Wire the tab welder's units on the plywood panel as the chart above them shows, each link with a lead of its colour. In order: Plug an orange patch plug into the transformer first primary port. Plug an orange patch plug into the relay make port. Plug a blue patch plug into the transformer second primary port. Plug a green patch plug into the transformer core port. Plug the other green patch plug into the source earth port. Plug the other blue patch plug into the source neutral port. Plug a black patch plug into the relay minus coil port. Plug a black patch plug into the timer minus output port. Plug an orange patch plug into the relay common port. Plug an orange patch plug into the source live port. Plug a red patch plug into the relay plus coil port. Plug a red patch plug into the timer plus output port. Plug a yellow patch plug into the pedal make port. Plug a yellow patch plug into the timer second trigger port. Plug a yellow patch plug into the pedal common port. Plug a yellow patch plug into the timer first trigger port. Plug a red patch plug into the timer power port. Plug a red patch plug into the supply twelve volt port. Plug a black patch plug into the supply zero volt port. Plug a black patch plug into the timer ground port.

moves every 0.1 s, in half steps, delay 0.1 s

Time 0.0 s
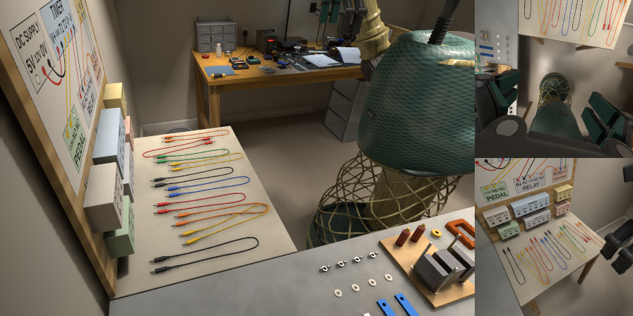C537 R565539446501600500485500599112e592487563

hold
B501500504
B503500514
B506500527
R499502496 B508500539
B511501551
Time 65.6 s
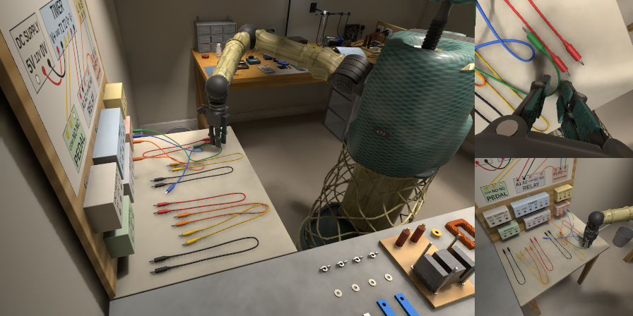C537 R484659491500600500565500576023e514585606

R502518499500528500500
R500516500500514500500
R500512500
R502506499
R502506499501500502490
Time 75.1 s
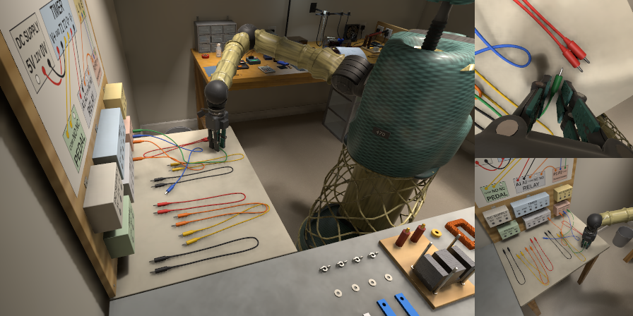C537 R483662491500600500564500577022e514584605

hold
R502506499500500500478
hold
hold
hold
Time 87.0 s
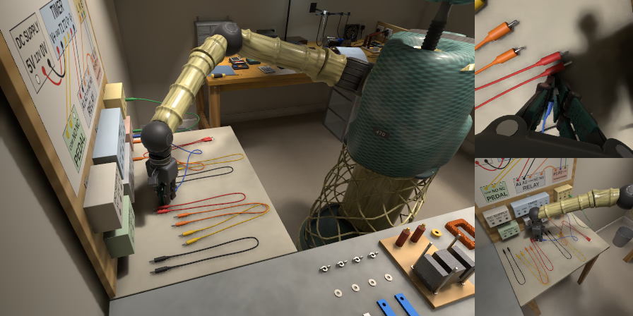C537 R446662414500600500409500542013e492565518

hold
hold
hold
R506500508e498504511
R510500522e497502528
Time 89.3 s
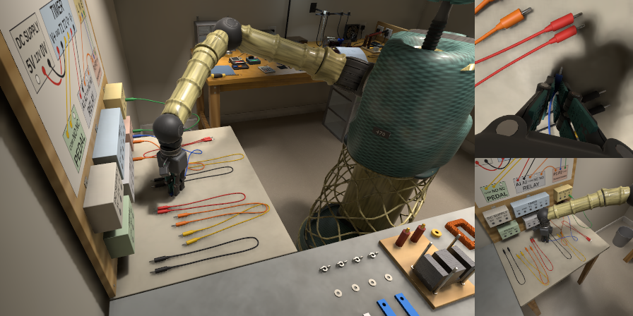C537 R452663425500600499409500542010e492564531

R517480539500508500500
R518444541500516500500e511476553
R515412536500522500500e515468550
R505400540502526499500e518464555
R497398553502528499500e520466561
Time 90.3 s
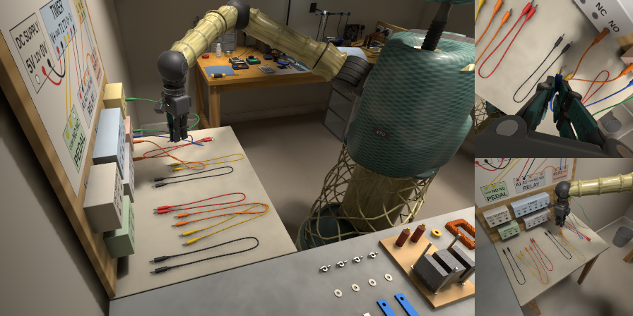C537 R452621454499600498436500577010e502552565

R477414576500532500500e524492556
R465422580501532502500e522496550
R453434580503530501500e517498539
R431462573502530499500e507504522
R412492562501528502500e498508504
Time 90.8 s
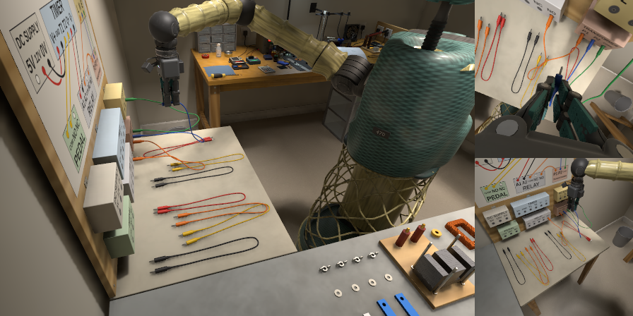C537 R441603476498600498460501592010e507552578

R407520544501520502500e488512486
R416534526501512502500
R437530507501506502500
R457516493
R477504491
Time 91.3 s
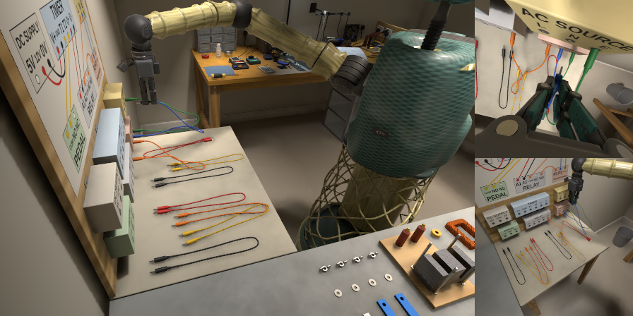C537 R421610482499600499470501596010e503553571

R494500494
hold
hold
hold
hold
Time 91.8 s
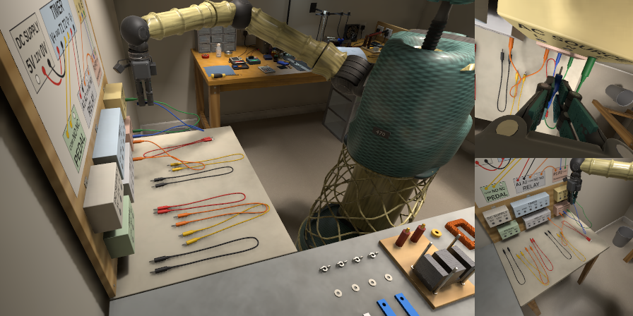C537 R420610482498600499470500596010e503553571

hold
hold
hold
hold
R491496494
R483494490
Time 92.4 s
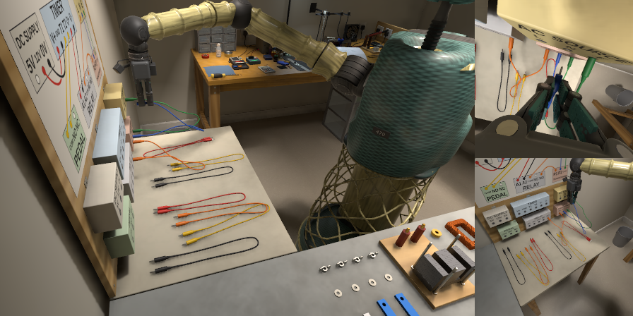C537 R420610481498600499470500596010e503553569

R481496489
R480498492
R482498495
R487498495
R491498494
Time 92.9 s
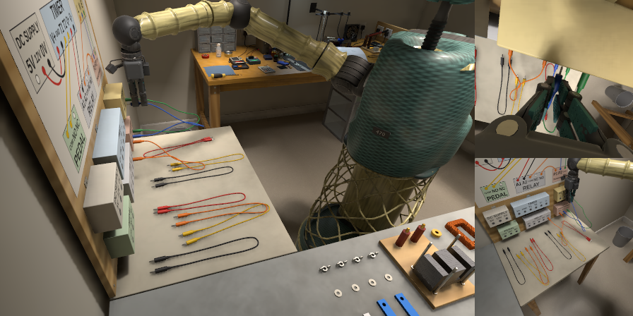C537 R414610479498600499470500596010e501552564

R494498494501500502500
R495498496
hold
hold
hold
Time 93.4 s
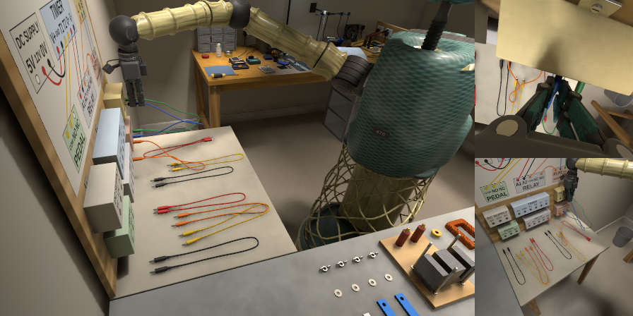C537 R413610479498600500471500596010e501552562

R495498496
R489498495
R488498493
R488498493
R486500493
R486500493
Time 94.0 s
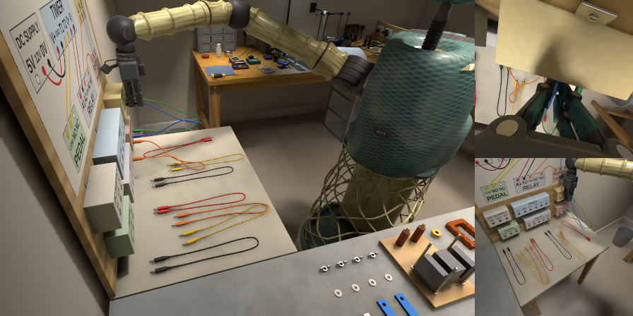C537 R411610478499600500471500596010e500552559

hold
hold
R496500498
R499500498499500503514
hold
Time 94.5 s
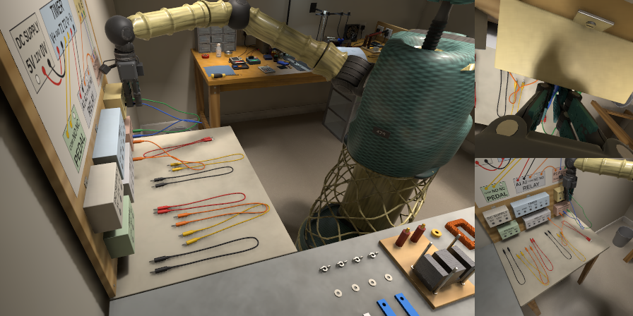C537 R410610478498600500471500596010e500551560

R501500497498500501500
hold
hold
hold
R502498499
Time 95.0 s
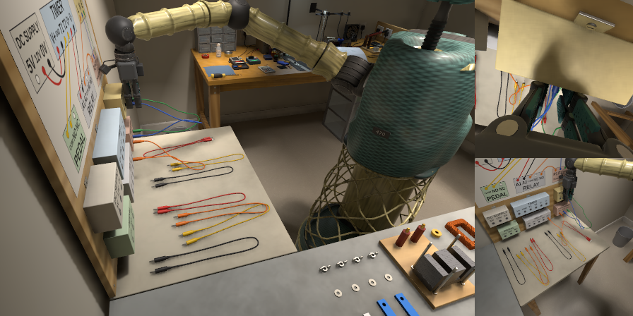C537 R410610478498600499471500596024e500552560

hold
hold
R512476499e503498508
R528458498e508492516
R562460492e515488533
R594476485e519490550
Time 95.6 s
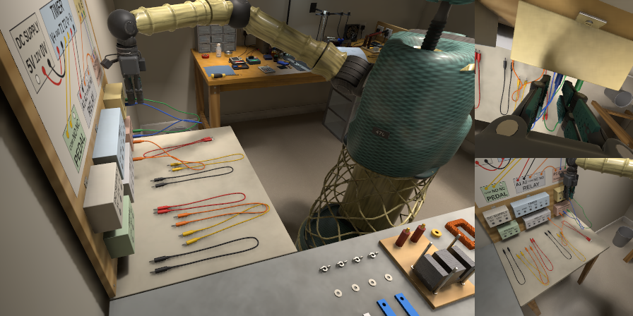C537 R417604477497600499471500596024e502550564

R611490478e520494551
R615504473501498497500e516500542
R605526458e506502520
R589546442e498500497
R567566428e488502472
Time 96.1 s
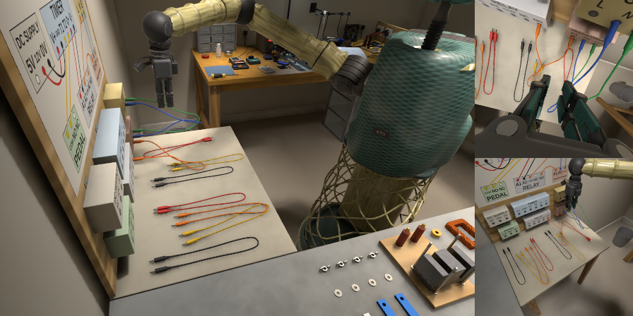C537 R445608468497600499470500595024e506549573

R547578423501498497540
R530584419501498497540
R520588419501498497540
R513590419499498498533e473514421
R511592420e474520423
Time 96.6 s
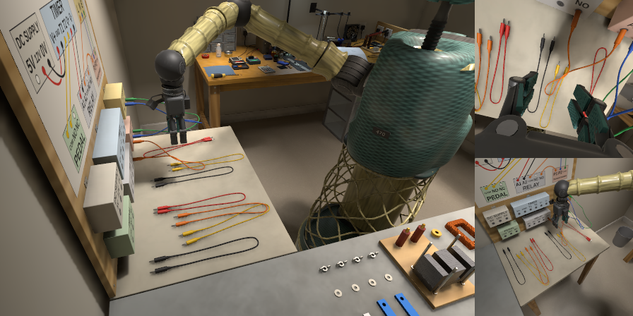C537 R452630446499600501469499595078e500550555

R508590427e478522428
R506584438e480526434
R506570459499498498500
R504554481
R501530494
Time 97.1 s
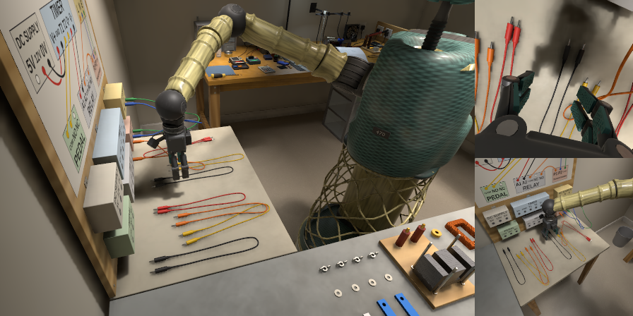C537 R454650433500600501468499595078e495555539

hold
hold
hold
hold
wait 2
R480504499500498500460
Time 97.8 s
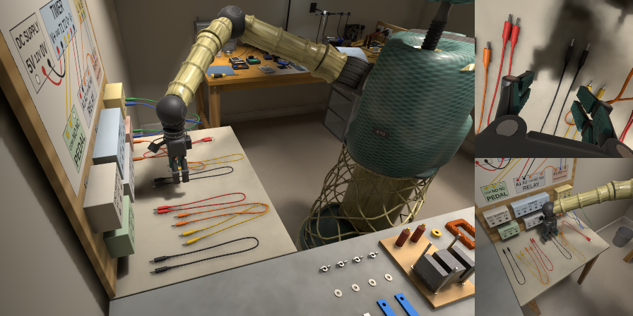C537 R454652433500600500468500595078e495556539

R460512501500494500460
R457528500500494500460
R466540499500494500462e491528487
R481540501e492526491
R494532499499498503500e495516496
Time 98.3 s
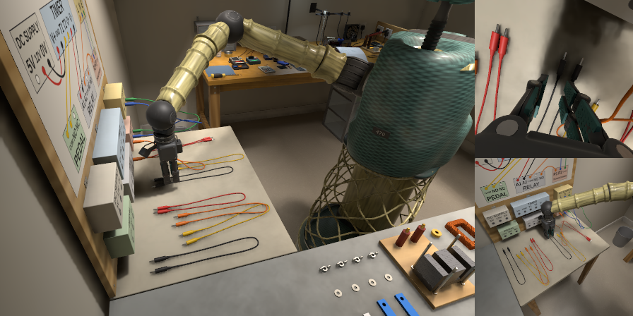C537 R445659433501600500463500593020e493561535

R502520499
R503514501
hold
hold
R504506499
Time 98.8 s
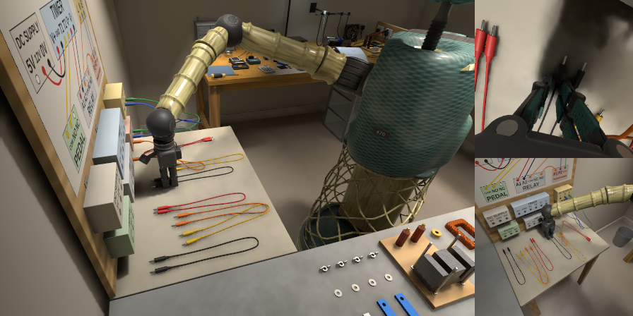C537 R444663433500600500463500593020e492562535

R506506501500500500490
R506506501500500500490
R504506502500500500491
R503504501500500500494
R503504501500500500494
R503504501500500500495
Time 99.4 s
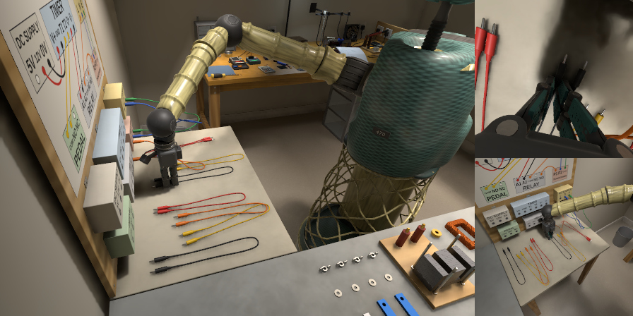C537 R445663433500600500463500593010e492562535

hold
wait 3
R503482501500502500500
R506458501
R508428497499504503500e511468512
R514412488499508503500e513464508
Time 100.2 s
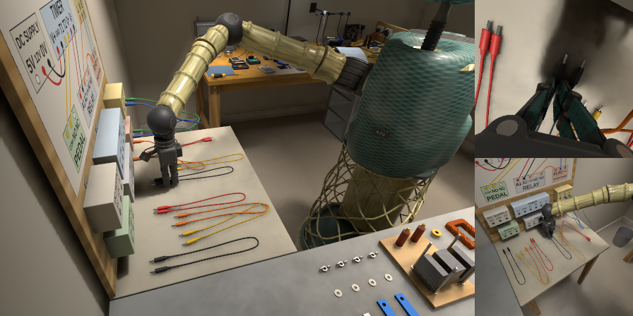C537 R446657433500600499464500593010e494558537

R520410465499510503500e513462487
R524426443499510503500e511464463
R512468439e503482447
R494510448501502502500e497504446
R476526465
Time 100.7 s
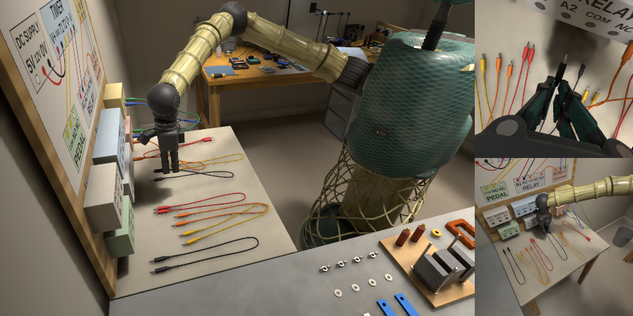C537 R449640422497600499470500595010e496552528

R469520482
R481506493
hold
hold
hold
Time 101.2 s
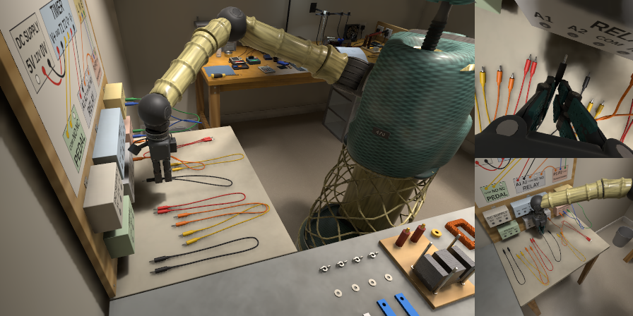C537 R445644418497600499471500596010e495554524

hold
hold
hold
R488498493
R478498489
R477500487
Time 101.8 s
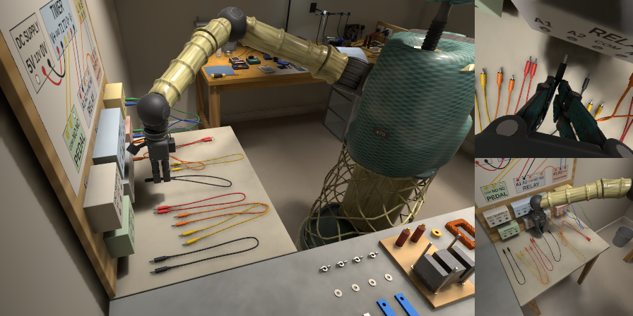C537 R442644417497600499470500596010e495555522

R480500492
R484500494
R488498496
R489498498
R489498498
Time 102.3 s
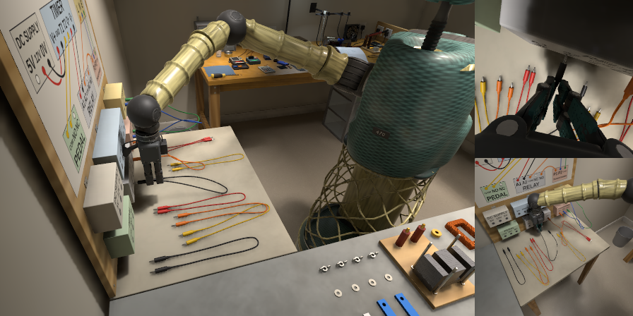C537 R438644416498600499470500595010e495556519

hold
R488500496
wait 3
R491500497
R492500498
R493500497
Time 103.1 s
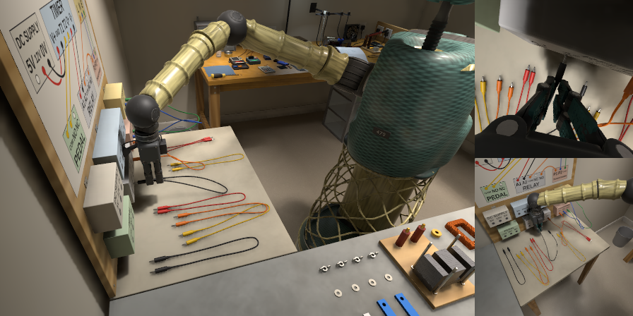C537 R438644416498600500471500596010e495556519

R495498496
R496498498
R496496498
R494494499
R496496501
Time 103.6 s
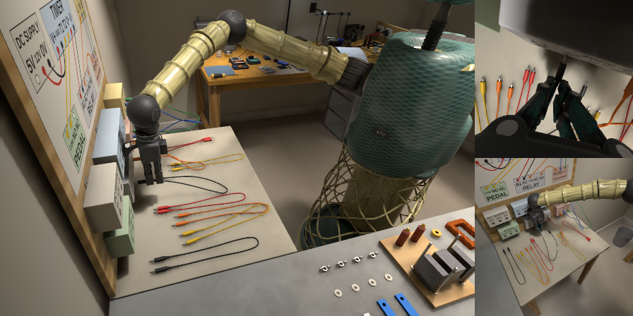C537 R438644416498600500470500596010e495556519

hold
hold
R496500501
R497502499
R496502498
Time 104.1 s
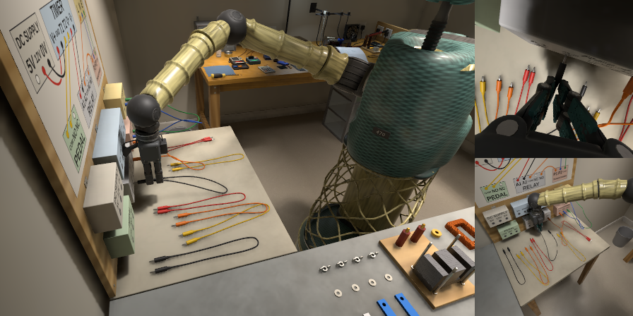C537 R438644416497600499470500595010e495556519

R497502495
hold
R498502494
R498498494498500501500
R498496494
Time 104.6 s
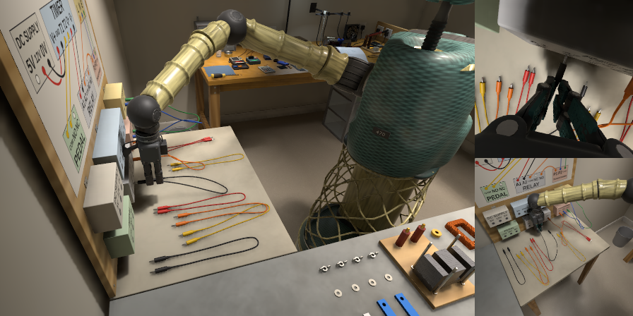C537 R438645416497600499471500596010e495556518

R498494494
hold
R499496498
R497498499501498502500
R496498498
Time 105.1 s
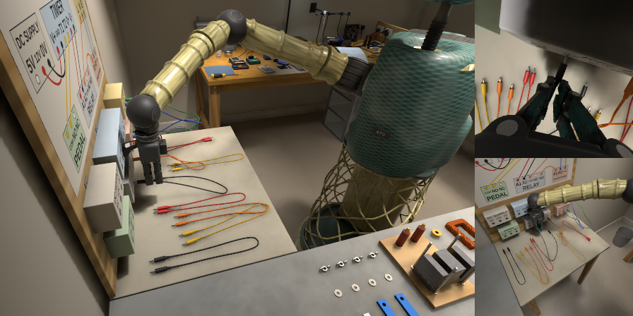C537 R438644416497600500471500596010e495555518

R498498497501500502500
R498498497499500503500
R498498497499500506500
hold
R496498498499500506500
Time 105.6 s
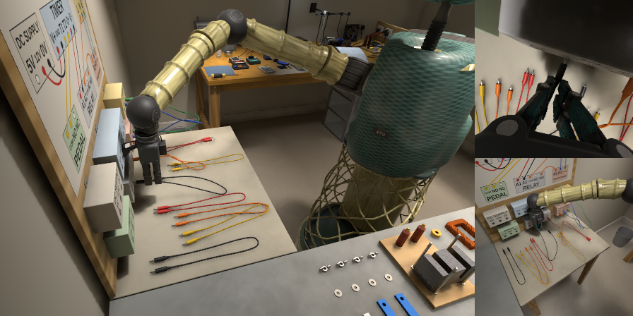C537 R437644415495600500472498596010e495555518

R494498499
R494498499499500506500
R494498499
R496498498499502503500
R496498498498502504500
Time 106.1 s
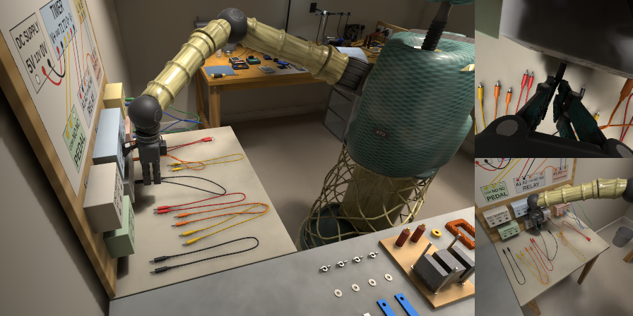C537 R436644415493600500473498596010e495554518

R493498497499500506500
R492498498499500506500
R494500499
R496500501498500504500
hold
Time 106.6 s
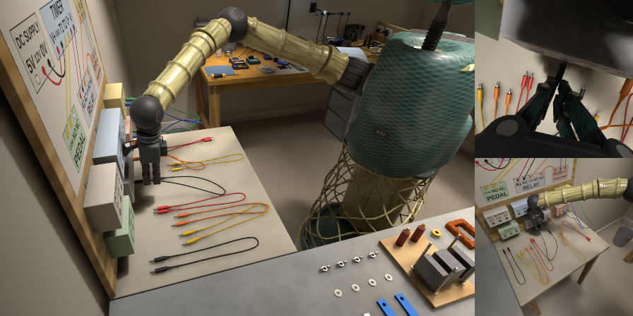C537 R436644415490599499473498596010e496553518

R494498499501500504500
R500500500500500500500
hold
R500500500
hold
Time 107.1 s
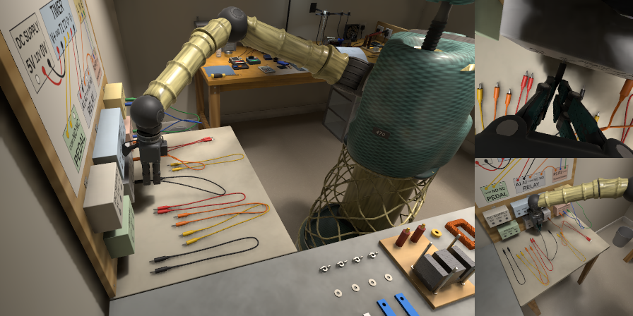C537 R436644415490599499472498596010e496553519

hold
R500498500500500493500
R497498499501498487500
R493500500500498490500
R488502496
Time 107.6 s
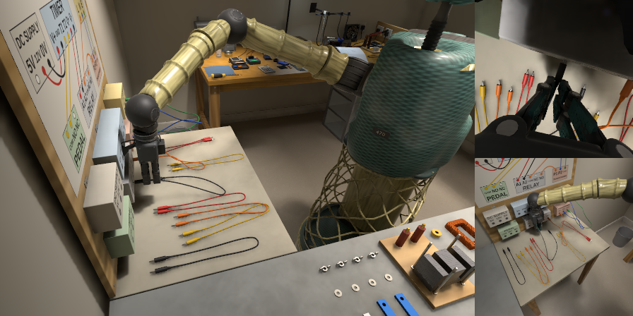C537 R436644415497600499471500596010e495555517

R485500496
R482500495
R485500496499500503500
hold
hold
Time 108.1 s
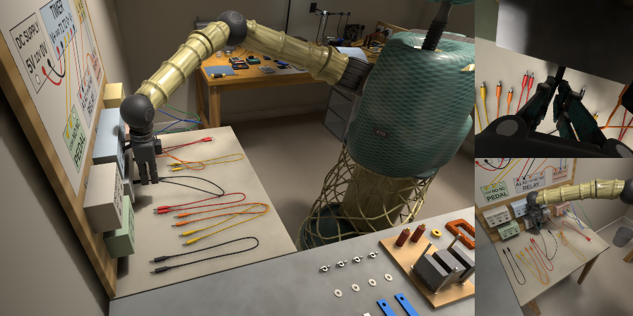C537 R435644415498600500472500596010e495556516

R494500499
R500502500499500503514
hold
R500500500
hold
hold
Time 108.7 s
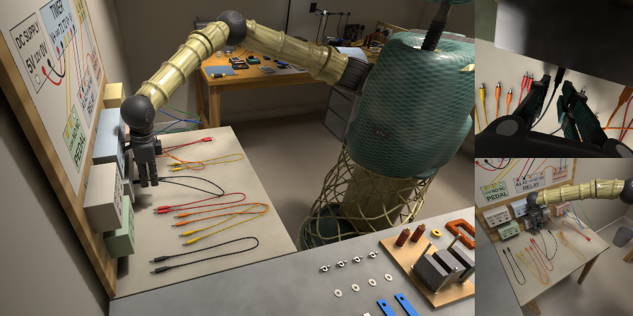C537 R434644415497600499472500596024e495556516

hold
hold
hold
R506474501
R513448505e507478517
R536438524e509470545
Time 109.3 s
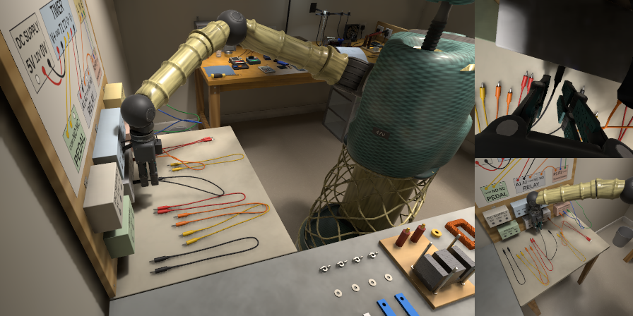C537 R435641415496600499472500596024e496553518

R556450547501500497540e510466568
R563488568501502497540e508478586
R558532582502504496540e503498590
R541566578501502494528e498518579
R523576566501502494500e494528559
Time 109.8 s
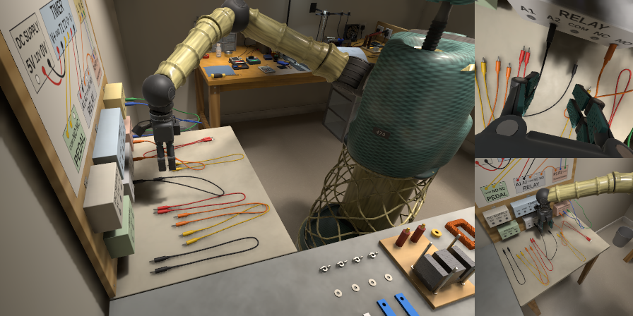C537 R449638431498600500473500596073e497550540

R511570541e491530530
R507552517
R504528502
hold
R500498500500502500500
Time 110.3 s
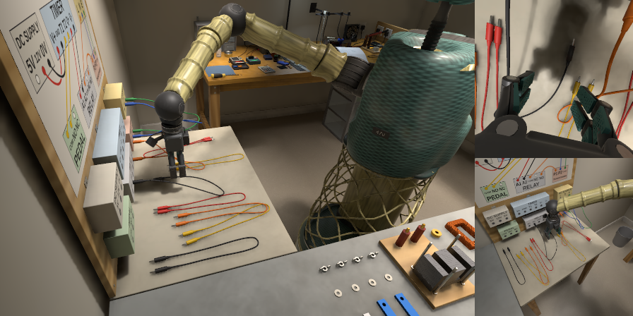C537 R451652439500600500474500597078e496554544

hold
hold
hold
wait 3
R501500497
hold
